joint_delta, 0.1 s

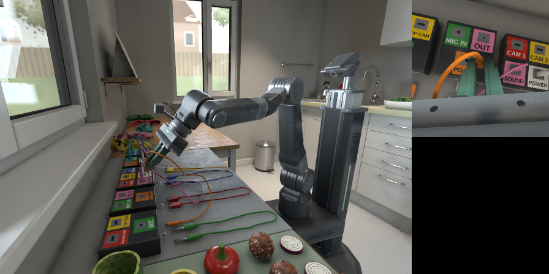R joints -22 28 62 -20 51 12, 715 137 884, 67 -1 -74, 21 -95 21, 9. Torso joints 96. Base. Camera 712 714 1103, -27 -93 -25, -96 28 -2

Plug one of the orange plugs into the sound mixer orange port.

R501524500499480650491 B500500500
